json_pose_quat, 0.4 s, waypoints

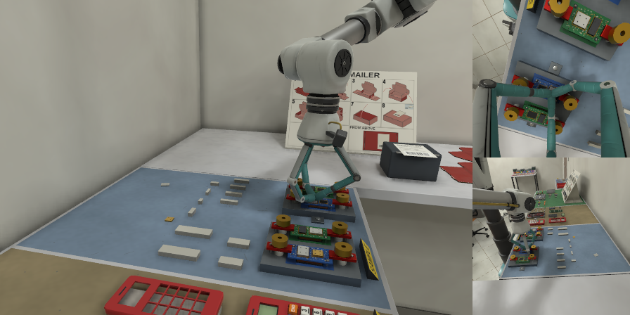R 281 -297 3, -1 1 -100, 99 -14 -1, 0, tips 0 -5 167, 5 3 167, -5 3 167. Base. Camera 308 315 298, 21 -93 -30, -97 -22 2
{"arm": {"position": [0.281, -0.297, 0.003], "rotation": [0.005, -0.756, -0.655, 0.000], "gripper": 0.000, "thumb": [0.000, -0.005, 0.167], "index": [0.005, 0.003, 0.167], "middle": [-0.005, 0.003, 0.167]}, "base": [0.000, 0.000, 0.000]}

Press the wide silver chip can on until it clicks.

{"arm": {"position": [0.281, -0.297, -0.016], "rotation": [0.005, -0.756, -0.655, 0.001], "gripper": 0.030, "thumb": [0.000, 0.018, 0.150], "index": [-0.020, -0.012, 0.147], "middle": [0.022, -0.013, 0.146]}}
